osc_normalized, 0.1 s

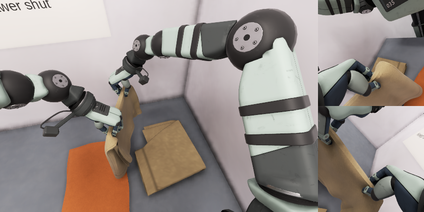R 562 -13 1119, -1 0 -100, 28 96 0, 2, tips 13 26 104, 18 41 105, 4 40 106, -11 40 103. L 404 33 1119, 1 0 -100, 29 96 1, 2, tips 13 -23 104, 18 -38 104, 4 -38 105, -11 -39 103. Base. Head -17 49. Camera 130 -23 1524, 63 -19 -75, -29 -96 0

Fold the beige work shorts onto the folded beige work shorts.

[0.000, 0.000, 0.000, 0.000, 0.000, 0.000, 1.00, 0.000, 0.000, 0.000, 0.000, 0.000, 0.000, 0.000, 0.000, 0.000, 0.000, 0.000, 0.000, 0.000, 0.000, 0.000, 0.000, 0.000, 0.000, 1.00, 0.000, 0.000, 0.000, 0.000, 0.000, 0.000, 0.000, 0.000, 0.000, 0.000, 0.000, 0.000, 0.000, 0.000, 0.000, 0.000, 0.000]
